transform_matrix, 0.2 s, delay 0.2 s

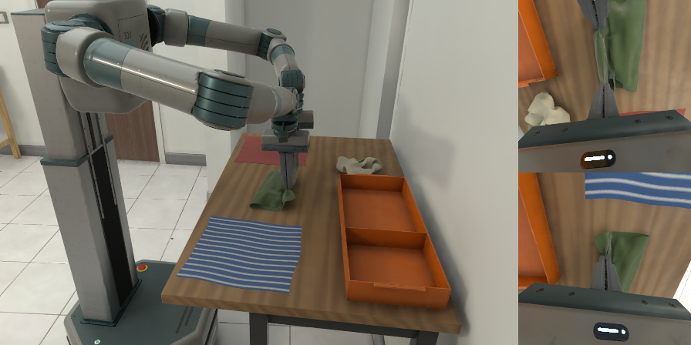R 573 -70 61, 7 7 -100, -99 13 -6, 2. L 583 67 68, 7 -6 -100, -100 1 -7, 2. Base. Camera 639 -1117 625, -13 88 -45, 99 14 -1
right matrix: -0.122 -0.990 0.066 0.573 -0.989 0.127 0.073 -0.070 -0.081 -0.057 -0.995 0.061; gripper: 0.002
left matrix: -0.018 -0.997 0.071 0.583 -0.998 0.014 -0.057 0.067 0.056 -0.072 -0.996 0.068; gripper: 0.002
base: 0.000 0.000 0.000

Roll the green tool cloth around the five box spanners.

right matrix: -0.121 -0.989 0.086 0.570 -0.989 0.127 0.071 -0.069 -0.081 -0.077 -0.994 0.064; gripper: 0.000
left matrix: -0.019 -0.996 0.091 0.580 -0.998 0.013 -0.060 0.067 0.058 -0.092 -0.994 0.072; gripper: 0.000
